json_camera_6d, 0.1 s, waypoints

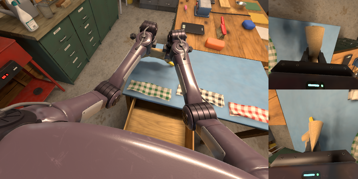R 221 -217 717, 11 12 99, -26 96 -9, 4. L 92 -255 720, 11 13 99, 25 -96 10, 26. Base. Camera 1516, 0 -51 -86
{"right": {"position": [0.221, -0.217, 0.717], "rotation": [0.960, 0.243, -0.139, -0.257, 0.962, -0.091], "gripper": 0.004}, "left": {"position": [0.092, -0.255, 0.720], "rotation": [-0.961, -0.239, 0.138, 0.254, -0.962, 0.101], "gripper": 0.026}, "base": [0.000, 0.000, 0.000]}

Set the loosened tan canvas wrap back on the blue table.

{"right": {"position": [0.223, -0.216, 0.719], "rotation": [0.960, 0.247, -0.130, -0.258, 0.963, -0.078], "gripper": 0.003}, "left": {"position": [0.090, -0.255, 0.725], "rotation": [-0.961, -0.239, 0.136, 0.251, -0.965, 0.081], "gripper": 0.019}, "base": [0.000, 0.000, 0.000]}
